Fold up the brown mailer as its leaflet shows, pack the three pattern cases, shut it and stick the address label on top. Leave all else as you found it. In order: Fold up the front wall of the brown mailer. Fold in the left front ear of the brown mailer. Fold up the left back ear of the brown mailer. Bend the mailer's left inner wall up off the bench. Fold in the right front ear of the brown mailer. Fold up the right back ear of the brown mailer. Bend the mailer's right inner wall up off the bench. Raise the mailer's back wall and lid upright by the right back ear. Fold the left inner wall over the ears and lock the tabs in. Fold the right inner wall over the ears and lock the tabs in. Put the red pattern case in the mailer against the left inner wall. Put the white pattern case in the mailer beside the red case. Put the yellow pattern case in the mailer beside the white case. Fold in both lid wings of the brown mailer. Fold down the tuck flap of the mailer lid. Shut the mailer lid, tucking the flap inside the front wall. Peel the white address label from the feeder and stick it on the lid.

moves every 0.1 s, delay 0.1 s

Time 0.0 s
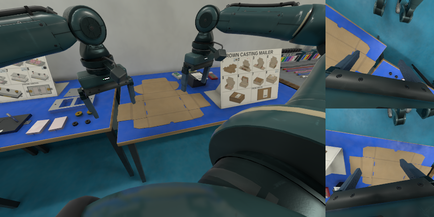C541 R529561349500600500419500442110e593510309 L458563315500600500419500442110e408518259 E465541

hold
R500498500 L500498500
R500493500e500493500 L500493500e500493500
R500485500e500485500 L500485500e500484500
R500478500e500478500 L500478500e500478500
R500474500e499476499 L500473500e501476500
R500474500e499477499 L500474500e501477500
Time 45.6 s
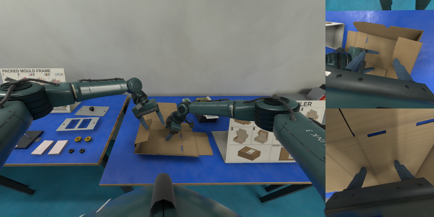C540 R502637348460592501497499400079e577556304 L487607336539588473408540500080e409544303 E500540

L476492500505508515500e503476500
L481492499506510513500
L487492498506512511500
L491493497506514509500
L494493498506514508500
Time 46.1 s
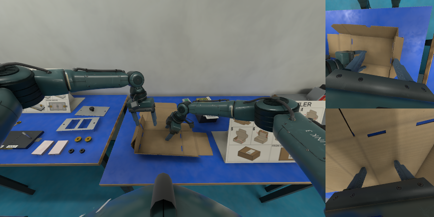C540 R502637348460592501497499400079e576557304 L477602334513597478404517520080e410534303 E500540

L496496499504509505500
hold
hold
hold
R500513499501501499500 L497504503503506498500
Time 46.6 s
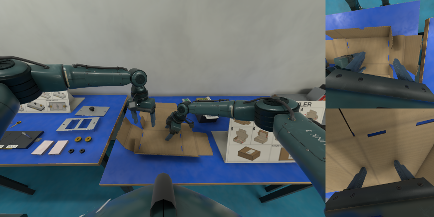C540 R502637348460592501497499400079e576556304 L476601333505598482405510531080e411531303 E500540

R498510500501502499500 L494507504507512496500
R490509501 L493508504508515495500
R481508501500501500500 L493508504508514496500
R474508501500499500500 L493508504508514496500
R473509500501499500500 L492508504509514495500
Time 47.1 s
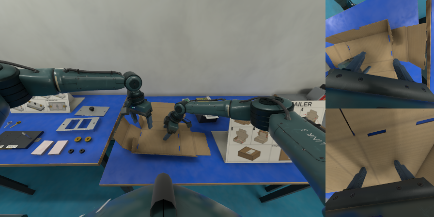C540 R498637348461592501496499400080e574557305 L473603334508599493415511551080e406532300 E500540

R472509499501499500500 L493508504509514495500e483502491
R472509499501499501500 L493508504508514495500e486502492
R472509499501498501500 L493507504508514496500
R475510499 L493507504509514496500
R483513499 L493508503509514495500
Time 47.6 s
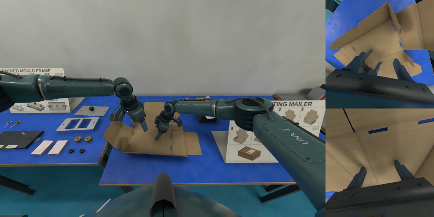C540 R485637348461592500499499400080e563558306 L469607336517598505432508573080e398534296 E500540

R492516498 L493508503508515495500
R497517498 L493508504508515496500
L494507504508513496500
L496505503505508497500
hold
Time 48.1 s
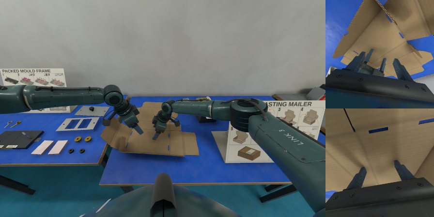C540 R483637349461592500499499400080e560559307 L466610337527595515452500588080e390538291 E500540

hold
hold
R502507494e505497500 L502508505499507499510
R508496489501502500500e516486501 L504515508500514499500
R515481484501503500500 L506522505500517498500
R520466484501504500500 L506524499501517497500
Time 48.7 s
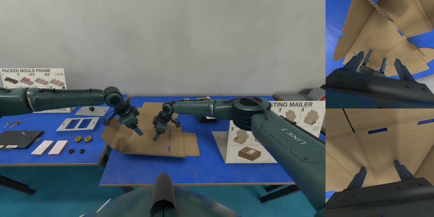C540 R485637346461592500499499400080e563557306 L467613338529595512462500593090e391540291 E500540

R523463482500504499500 L505526496501518497500
R526467480500503498500 L504527496501518497500
R532475476499502496500e533473490 L505528496500518497500
R537484472499501494500e531474488 L504528496500517497500
R538492468499501493500e528478487 L503528497501513498500
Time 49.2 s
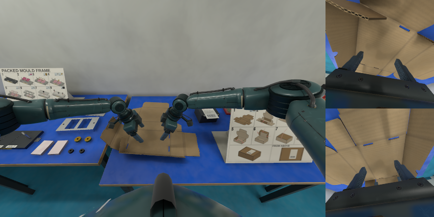C540 R498621336464593503493500400080e580543303 L470627337537593502493501600090e393550293 E500540

R537496466499500493500 L502526498501508498500
R532501465499500493500 L501521499500504499500
R526506465499500493500 L500518500500502500500
R518508469499500494500 L500516500e505506502
R512509477499500496500 L500518500e505505502
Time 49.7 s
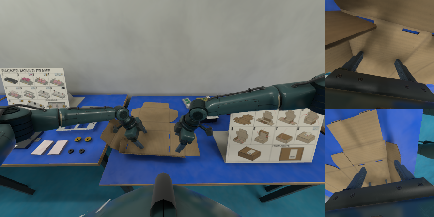C540 R515619319475597503492501400080e593535297 L471638337539592497508500600090e396557294 E500540

R507517491499500497500 L499519500
R505524503499501499500
R505523517498506500500
R506517526497511500500e496510503
R505508529496515500500e495504503
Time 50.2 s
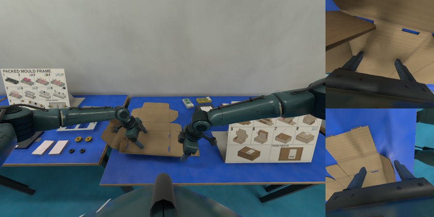C540 R519628315479598502489500401080e594538298 L471638337540592497508500600090e396557295 E500540

R504502529496517500500e495501503 L500519500
R501498528497518500500
R497498527497518500500
R493499523496518500500
R491500519496518499500
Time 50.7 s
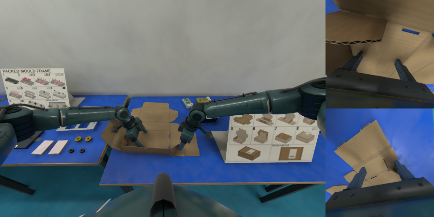C540 R520629329480598502460493409080e591540300 L471638337540592497508500600090e396557295 E500540

R488501514497517498500
R485501511497517498500
R483501507497517499500e483497507
R481502502497518500500e482498507
R480503497497518499500e483498506
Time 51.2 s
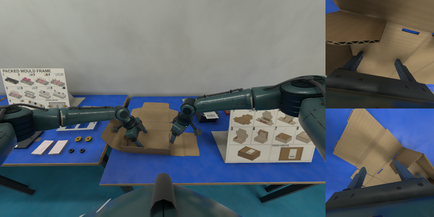C540 R514628335483598501434489426080e582540304 L471638337540592497508500600090e396557295 E500540

R480504493497518499500e482499506
R480506488497517498500e483498505
R482508483497516498500e481497505
R486509481498514499500e488498503
R491508482498511500500e492500502
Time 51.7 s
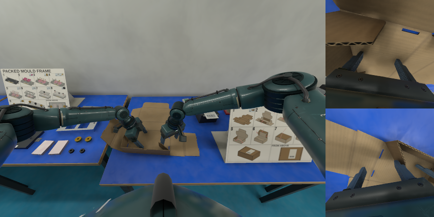C540 R504630329486599501414488451080e573539307 L471638337540592497508500600090e396557295 E500540

R495506489
R499503499499503500500
R507499511499505499500
R514495522499509498500
R520493532498513497500
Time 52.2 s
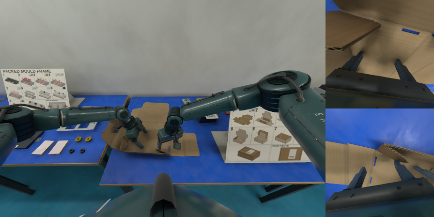C540 R502632325487599501408488462080e572539307 L471638337540592497508500600090e396557295 E500540

R522494539498515497500
R522499544498516498500
R520504547498516498500e493508502
R518507547498516498500
R517507545499515497500
